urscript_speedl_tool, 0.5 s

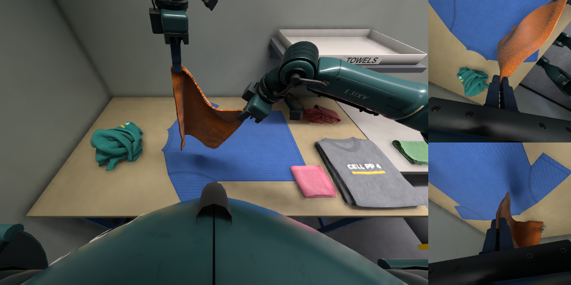R 86 309 367, -34 87 34, -37 21 -90, 3. L -97 178 408, -11 99 5, 26 7 -96, 4. Base. Head 0 50. Camera 1423, 0 77 64, 100 0 0

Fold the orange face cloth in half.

speedl(in_tool([-0.013, -0.069, -0.104, -0.02, 0.38, -0.36]), a=5) # right
rq_move(254) # right
speedl(in_tool([-0.022, -0.002, 0.013, 0.21, 0.14, 0.29]), a=5) # left
rq_move(255) # left
set_base([0.000, 0.000, 0.000])
set_head([0.00, 0.00])
